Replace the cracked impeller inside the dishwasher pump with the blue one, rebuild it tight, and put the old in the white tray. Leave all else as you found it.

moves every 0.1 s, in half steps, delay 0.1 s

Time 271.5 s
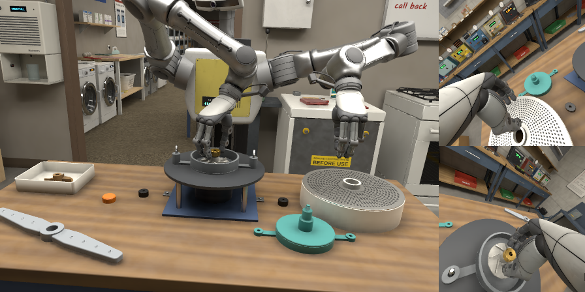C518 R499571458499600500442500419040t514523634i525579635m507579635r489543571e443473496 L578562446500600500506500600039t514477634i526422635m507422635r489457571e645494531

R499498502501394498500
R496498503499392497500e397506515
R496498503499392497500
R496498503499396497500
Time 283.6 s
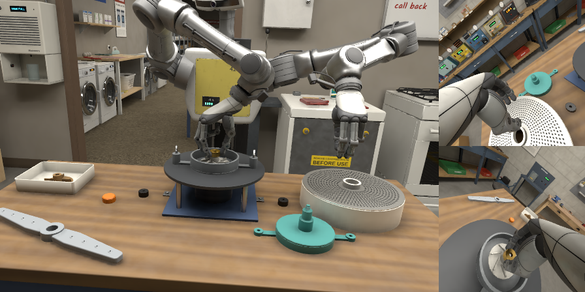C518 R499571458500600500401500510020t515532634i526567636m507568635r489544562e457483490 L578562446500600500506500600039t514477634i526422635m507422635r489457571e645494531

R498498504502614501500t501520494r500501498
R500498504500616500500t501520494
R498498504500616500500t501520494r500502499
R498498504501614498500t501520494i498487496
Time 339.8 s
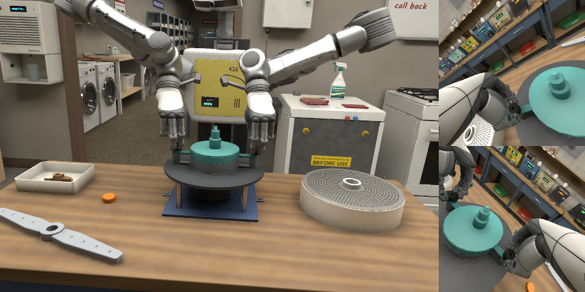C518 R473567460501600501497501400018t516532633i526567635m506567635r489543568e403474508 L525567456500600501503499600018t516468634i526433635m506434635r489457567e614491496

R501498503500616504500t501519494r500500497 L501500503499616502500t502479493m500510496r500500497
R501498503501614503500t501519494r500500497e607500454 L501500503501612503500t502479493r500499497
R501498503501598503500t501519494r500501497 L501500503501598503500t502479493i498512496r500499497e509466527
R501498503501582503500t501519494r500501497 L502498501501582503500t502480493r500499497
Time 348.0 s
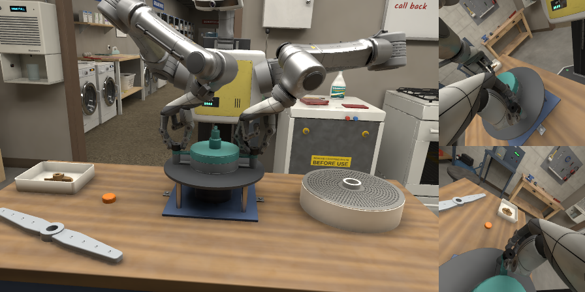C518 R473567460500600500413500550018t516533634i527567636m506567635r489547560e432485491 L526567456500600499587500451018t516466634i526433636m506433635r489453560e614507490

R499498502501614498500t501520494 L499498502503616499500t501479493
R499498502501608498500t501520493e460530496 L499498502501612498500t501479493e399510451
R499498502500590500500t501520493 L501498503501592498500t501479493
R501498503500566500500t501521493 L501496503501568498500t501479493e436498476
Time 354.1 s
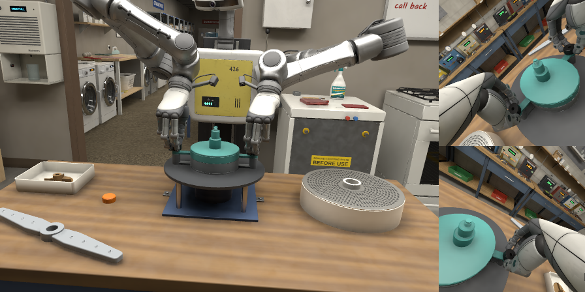C518 R473567460501600500451501413018t515532634i525567635m507566636r489544567e415472502 L525567456501600500549499587018t515468634i526434636m507434635r489456566e623495501

R501498503501592503500t502522493i499491497r500501497 L501500503501592503500t501481494r500499497
R501498503501580503500t502522493r500501497 L501498503501578503500t501481494r500499497
R501498503502576501500t501522493r500501497 L502498501500574500500t501481494r500499498e487496489
R501498503502580501500t501522493m499488495r500501497 L500500500500578500500t501481494i497514495r500499498e494546471
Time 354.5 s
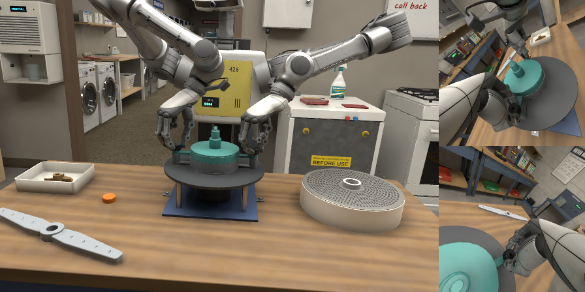C518 R473567460500600500409500459018t516532634i526567635m507567636r489545563e428476496 L525567456500600500591500541018t516468634i526434636m507434635r489455562e623489504

R501498503502584501500t501522493 L501500503502582501500t501481494r500499499e497578461
R502498501500590500500t501522493r500501499 L501498503503590499500t501481494r500499499
R501498503500602500500t501521493r500501499e517536479 L501498503503604499500t501482494
R499498502500610500500t501521493 L499498502503614499500t501482495
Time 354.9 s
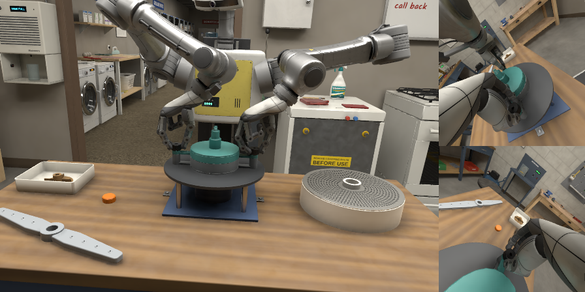C518 R473567460500600500402500520018t516533634i526567635m506567636r489546561e433481492 L525567456500600499598499481018t516467634i526433636m507433635r489454560e619503495

R499498502502614501500t501521493 L499498502503616499500t501482495
R499498502501614498500t501521493 L501498503503616499500t501482494e403536435
R499498502501612498500t501521493 L501498503503614499500t501482494
R499498502500600500500t501521493e458524500 L501498503502602496500t501482494e405504458
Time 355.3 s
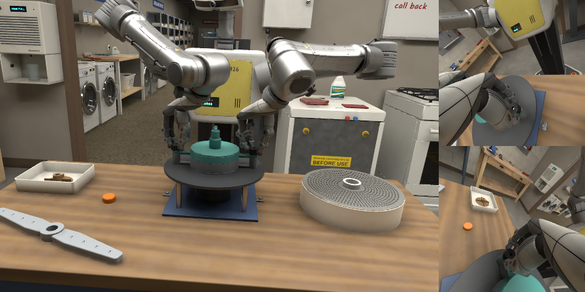C518 R473568460500600500447500585018t516533634i526567635m506567636r489546560e428489489 L525567456499600499553500415018t516467634i526433636m507433635r489454560e603511484

R501498503500580500500t500521493 L501498503502582496500t501482494
R501496503498558499500t500521493 L501496503499558497500t501482494m499510496
R501498503501536498500t500521493 L501498503501538498500t501482494i498515495
R501498503501520498500t500521493 L502498501501522498500t501482494
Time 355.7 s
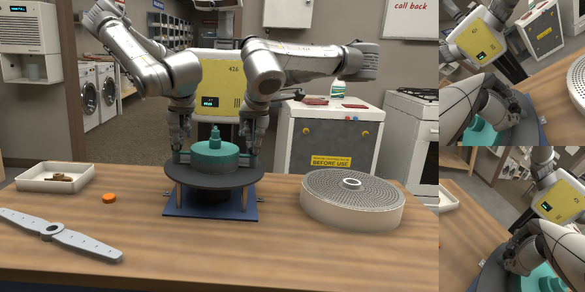C518 R473568460500600500494500600018t516533634i526567635m506567636r489546560e422491490 L525567456499600500507500400018t516468634i526433636m507433635r489454560e594511480

Rt500521493 Lt501482494
Rt500521493 Lt501482494
Rt500521493 Lt501482494
Rt500521493 Lt501482494
Rt500511497i499495499m500494498 Lt500491498i498507498m500505499
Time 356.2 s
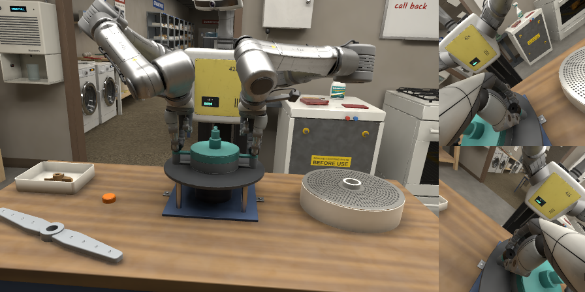C518 R473568460501600500503500600018t516533634i526567635m506567636r489546560e420491491 L525567456500600501497501400018t516468634i527434636m506434635r489454560e591511479

Rt500499500i500499500m500499500 L501498503498498499500t500500501i500501500m500501500
R501498503499498502500i500501500m500501500 L501498503498496499500t500501500i500499500m500499500
R501498503499494502500 L502498501500494500500
R502498501500486500500t500500499i500501500m500501500 L502498501500488500500t500500499i500499499m500499499e502496501
R502498501500476500500i500501500m500501500 L501498503500476500500t500501500
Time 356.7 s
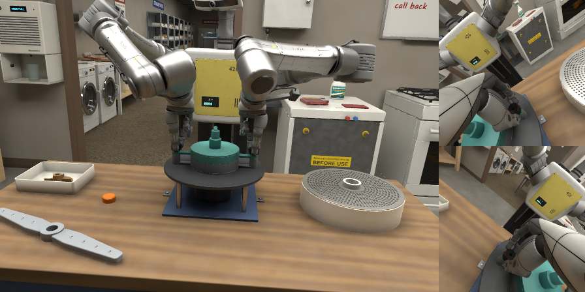C518 R473567460500600500501500600022t515530634i526569635m506568636r489546560e420491491 L525567456500600500499500400021t515470634i527432636m506432636r489454560e592511479

R501498503498452499500t499496500i500505500m500505500r500500501 L501498503500450500500t499505500i500495500m500495500r500500501
R500498504498418499500t499493501i499510500m500511499r500498505e551490491 L501498503500418500500t499508500i500488500m500491500r500502505e558492523
R501498503500394500500t499493500m500509499r500497507 L501498503500394500500i499490500r500501506
R503498504499384502500t499496500i499504500m500505499r500497507 L503496504499384502500t499503500i499495499r500501506e588480547
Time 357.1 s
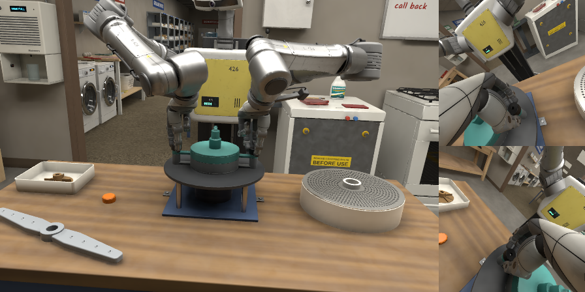C518 R473568460501600500467500594030t515527634i526574635m506573636r489546561e426490490 L525567456501600500533500406031t515474634i527427636m506427635r489454562e599510482

R503498504499382502500r500499506 L502498505499382502500m500499500r500501506
R498496504497382501500i500499500e523460513 L500496504499382502500i499501500e581460562
R496496503497386501500r500501503 L498498504499386502500r500501503
R496498503497392501500 L497500501497390501500e544438557
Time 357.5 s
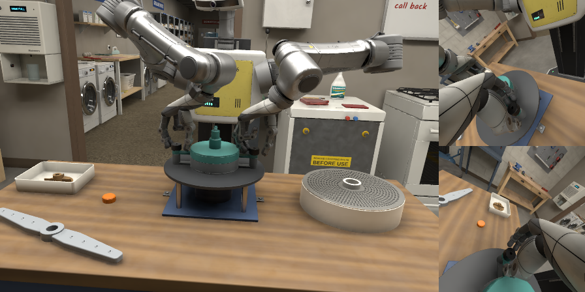C518 R473567460501600500405500530039t514523634i525578635m506578635r489543570e432481492 L526567456501600501595499470038t514477634i526422635m507423635r489456570e619500496

R497500501500400500500 L497500501497398501500r500500501e520424550
R497498501500410500500 L496498503499410502500
R498496504500420500500 L497496507499422502500
R498498504498422499500e460480523 L496498509497422501500e519528502
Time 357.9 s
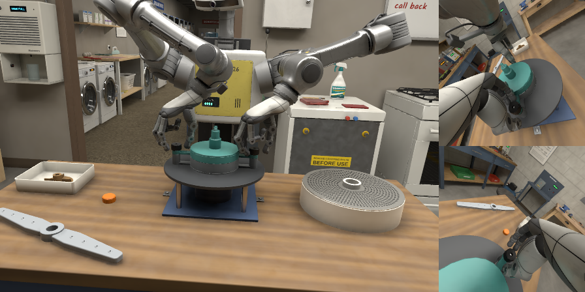C518 R473568460500600501405500470039t514523634i525578635m506578635r489544571e428476496 L526567456501600501595499531038t514477634i525422636m506422635r489456571e622489503

R499498502498410499500 L497500505497410501500e518558486
R499498502498398499500 L497498501497396501500
R496498503498390499500 L496496500497388501500
R494498504499386497500e391514545 L493496501496384498500e428498443
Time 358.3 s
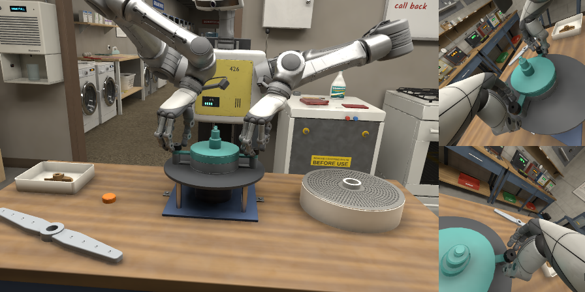C518 R474567460499600500450500413039t514523634i525578635m506578635r489544571e412473504 L526567457500600501551499586038t514477634i525422636m506422635r489456571e622496500

R495500502501384498500 L495498502496382498500
R496498503501388498500 L497498501499386497500e391476441
R499498502499406497500 L499498502499406497500e399470456
R500496500500430496500 L501498503500428496500e416468471
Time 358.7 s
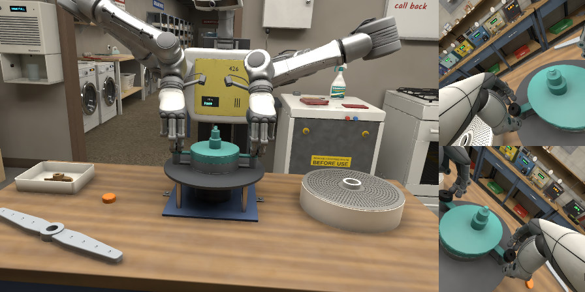C518 R473567460498600500528501404039t514523634i525578635m506578635r489544571e392478513 L525567456498600500473499596038t514477634i525422636m506422635r489456571e604492489

R500498500500456496500 L503498504500454496500
R500498500500474496500 L503498504499472497500
R502498501501488498500 L501498503499486497500
hold
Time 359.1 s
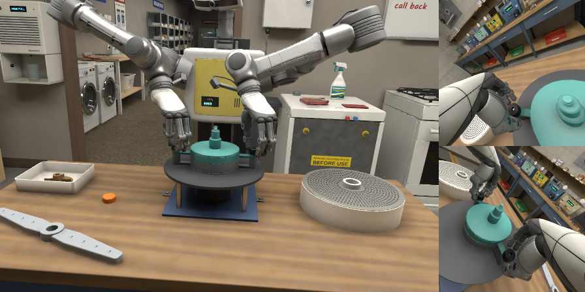C518 R473567460499600499554500416039t514523634i525578635m506578635r489544571e387481515 L525567456499600500447500584038t514477634i525422636m506422635r489456571e597489487

hold
hold
Rt501504500i500497500m501497500 L503498504500502500500t500497500i500504500m500503500
Rt501505500i500495500m501495500 Lt501495500i500506500m500505500
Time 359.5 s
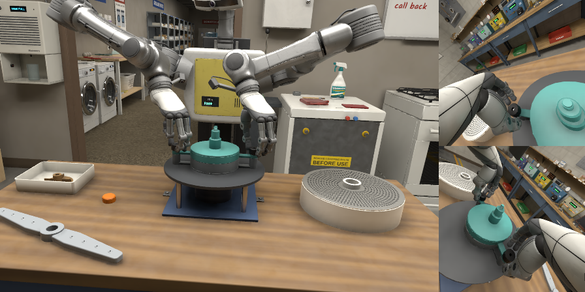C518 R473567460499600500555500417037t514524634i525577635m506578635r489544571e387482515 L525567456500600500445500583037t514476634i525423636m506423635r489456571e595489487

R501500503500502500500t501505500i500495500
Rt501504500i500495500m500495500 L501498503500502500500t501496500i500506500m500505500
R501498503500502500500t501504500i500495500m500495500 Lt501497500i500506500m500505500
R501498503500504500500t501504500i500495500m500495500 L499498502500502500500t501497500i500506500m501505500
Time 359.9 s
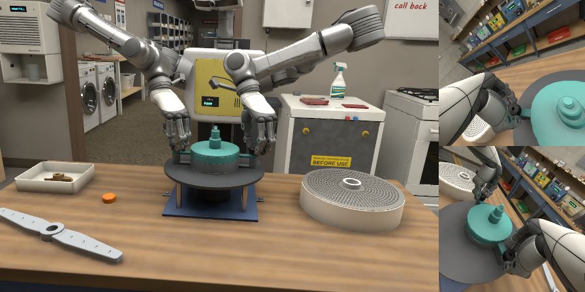C518 R473568460500600500554500416025t515530634i525571635m507571635r489544571e387482515 L525567457500600500446500584025t515471634i525431636m506429635r489456571e596489487

R501498503498506499500t501504500i500495500m500495500 L499498502500506500500t501497500i500506500m501505500
R501498503498510499500t500499500i500495500m500495500 L501498503500512500500t500499500i500501499m500505500
R501498503500522500500i500500499m500498500e521484493 L501500503500524500500t500497499i500504498m500502499
R501500503502540501500t501509498i499496499m499497499r500500499 L501500503500540500500t501489497i499507497m499504497r500500498
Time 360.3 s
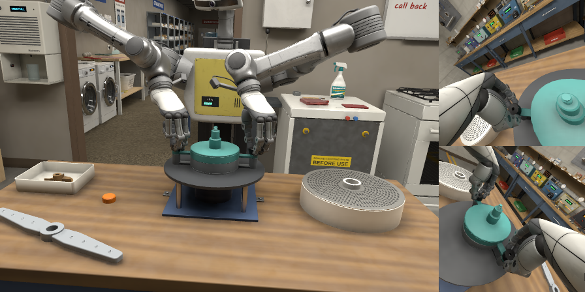C518 R473567460500600500547500412022t515529635i526567636m507567636r489544571e389480514 L525567456501600500454500589021t515470634i526433635m507433636r489456571e598490488

R502500505501570503500t502518495i499492497m499494496r500500497 L501500503501570503500t502481494i498511497m500507496r500500497
R503498504501598503500t502521494i498490497m499491496 L501498503501596503500t501486496i499508498m500506497r500500497e596524544
R504498502499612502500t502520493i498488496m500490495r500500497 L503498504501612503500t501484496i499509498m500507498r500500497
R502498501499614502500t501520493m500490496r500500497e613478446 L503498504499614502500t501483495i498510497m499508497r500500497e591518560
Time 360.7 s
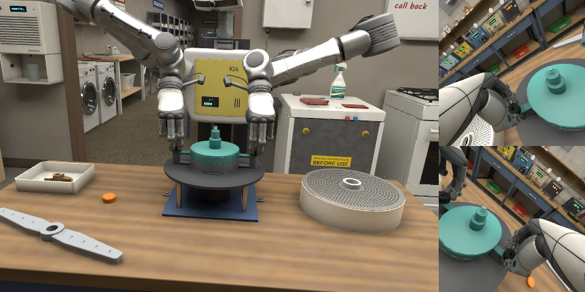C518 R473568460501600501487501401018t516532634i526567635m507567635r489544568e403474508 L525567456501600501513499599019t516468634i526434635m507433635r489456568e615494495

R501498503501612503500t501520493r500500497 L501498503501612503500t501481494i498511496r500500497
R501498503501610503500t501520494r500500497 L501500503501610503500t501481494m500509496r500500497
R501498503501598503500t501521494r500501497 L501500503501598503500t501482494i498512496r500499497e515468529
R501498503501584503500t501521494r500501497 L501498503501584503500t501482494r500499497
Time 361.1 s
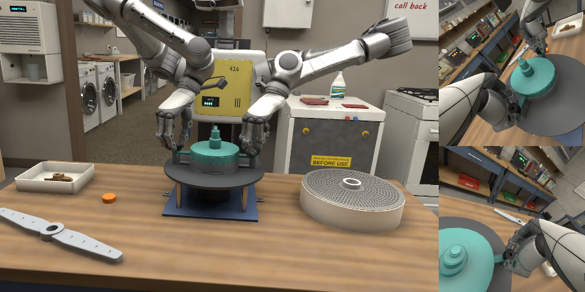C518 R473568460501600500422500437018t516532634i526567635m507567635r489544564e422473499 L525567457501600500578499563018t516467633i526433635m507433635r489456564e624492504

R501498503501576503500t501521494r500501497 L502498501502576501500t501482494r500499497e483474498
R501498503502578501500t501521493m499491496r500501497 L500500500500576500500t501482494r500499498e493528479
R502498501502580501500t501521493 L499500502500578500500t501482494e500574464
R502498501502582501500t501520493r500501499e530526479 L501498503502582501500t501482494r500498499
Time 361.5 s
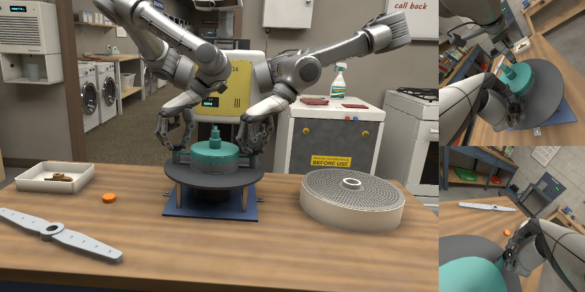C518 R473568460500600500401500488018t516533634i526567635m506567635r489546561e430478494 L525567456501600499599499513018t516467633i526433635m507433635r489455561e623494502

R501498503500594500500t501520493 L501498503502596501500t501482494
R499498502500606500500t501520493 L498498504503608499500t501483495
R499498502500612500500t501520493 L498498504503616499500t501483495
R499498502501614498500t500520493e485542486 L499498502503618499500t501483495e409544431
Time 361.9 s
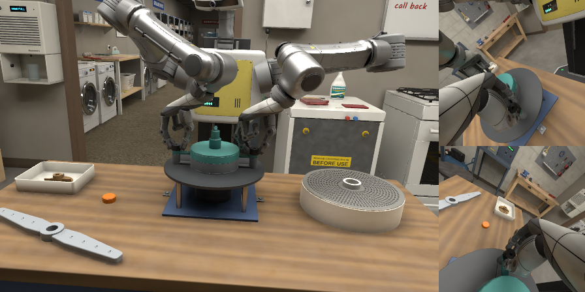C518 R473568460500600500418500557018t516533634i526567635m506567635r489546560e432485490 L525567456500600499583500444018t516467633i526433636m507433635r489453560e614507491

R499498502501614498500t500519494 L501498503503616499500t501482494
R499498502501610498500t500519494 L500498504502612496500t501483495e396512448
R499496502500592500500t500519494 L501498503502594496500t501482494e412502462
R501496503500570500500t500519494 L501496503501570498500t501482494
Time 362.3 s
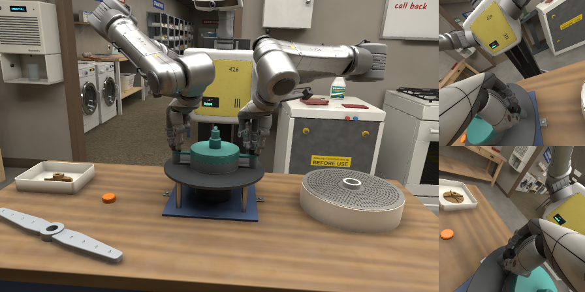C518 R473568460500600500472500596018t516533634i526567635m506567635r489546560e427490490 L525567456499600500527500404018t516467634i526433636m507433635r489453560e600511483

R501496503500546500500t500519494 L501498503501546498500t501482494
R501498503499528497500t500520494m500491497 L501498503499528497500t501485496i498511497m499508497
Rt500520494 Lt500488497i498509497m500506498
Rt500519494i498488496 L501498503500504500500t500488497
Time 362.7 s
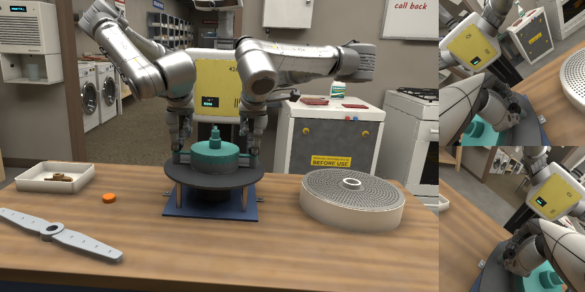C518 R473568460500600500502500600018t516533634i526567635m506567635r489546560e420491491 L525567456500600500498500400018t516468634i526433636m507433635r489453560e592511479

R501498503500500500500t500520493 Lt500488497m500506498
Rt500520493 L502498501500500500500t500487496
Rt499515495i498491497m500494497 Lt500490497i499507498m500505498
Rt500505499i499497499m500498499 L501498503t500497499i500502499m500502499
R501498503500498500500t500499500i500501500m500501500 L501498503498498499500t500501500i500499500m501500500
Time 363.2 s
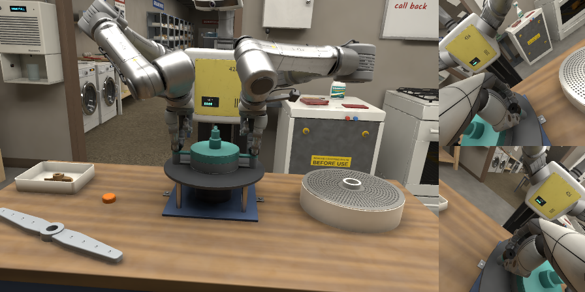C518 R473568460501600500503500600019t516532634i526567635m507567635r489546560e420491491 L525567457500600500497500400019t515468634i526433636m507433635r489453560e591511479

R501498503500496500500 L501498503500496500500m500499500e499494502
R501498503500492500500i500501500m500501500 L501498503500492500500t500501500m500499500
R499498502500482500500t500499500i500501500m500501500 L502498501500482500500t500501500i500499500m500499500
R501498503499466502500t500497500i500503500m500503500 L501498503500468500500t500503500i500497500m500497500
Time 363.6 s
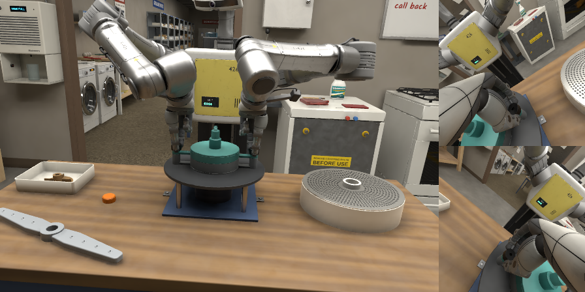C518 R473568460501600501496499600022t515530634i526569635m507569635r489546560e421491490 L525567456500600500504500400023t515470634i526432636m507431635r489453560e592510480

R501498503497434501500t499493500i500507500m500508500r500499503 L501498503500434500500t499506500i499491500m500492500r500501503
R501498503498404499500t499493500i500508500m500510500r500498506e557484492 L501498503500404500500t499506500i499490499m500491499r500503507e572490530
R503498504500388500500t499496500i499506500m500506500r500497507 L503498504499386502500i500494500m500494500r500503507
R502496505499384502500r500499507 L503498504497382501500r500502507e590474553
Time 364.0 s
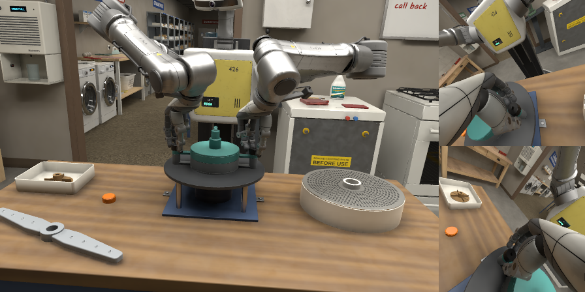C518 R473568460501600500440500580038t514524634i526577635m507578636r489544566e429488490 L525567456501600500560500420038t514476634i525422635m507422635r489456566e606508485

R500498504499382502500 L501498503499382502500
R498498504499382502500r500500503 L498496504499384502500r500500503e572454562
R497498501497388501500 L497498501499388502500
R497496501498396499500e487462523 L497500501497394501500r500500501e532428553
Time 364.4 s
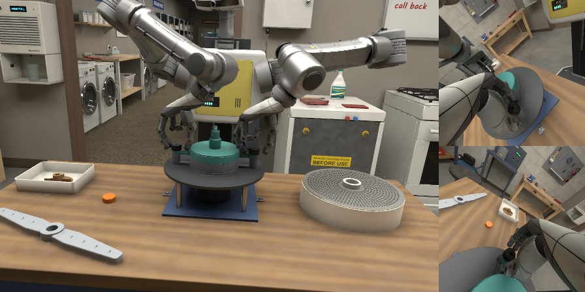C518 R473568460500600501401500511037t514524634i525578635m507578636r489543571e432480493 L526567456501600501599499489038t514477634i526422636m507423635r489456571e620498498

R496498503500406500500 L496500503497406501500e512428544
R498498504500418500500 L497496505497418501500
R498498504498426499500 L497498507499426502500e516506512
R499498502498422499500 L497500505497422501500
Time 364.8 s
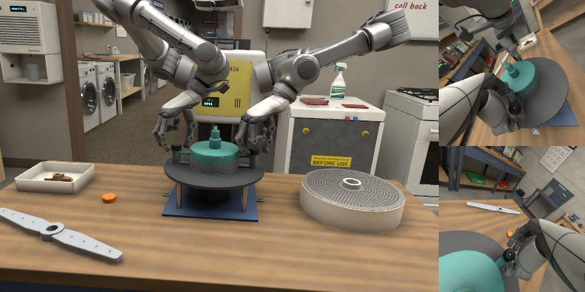C518 R473568460500600501412500452038t514524634i525578635m507578636r489543571e426475497 L526567457501600501588498548038t514477634i526422636m507422635r489456571e623489504

R499498502498412499500 L498500504497410501500
R497498501498402499500e423494534 L497498501497400501500
R496498503498392499500 L495498502497392501500
R496498505501386498500 L495498502496386498500e420492441
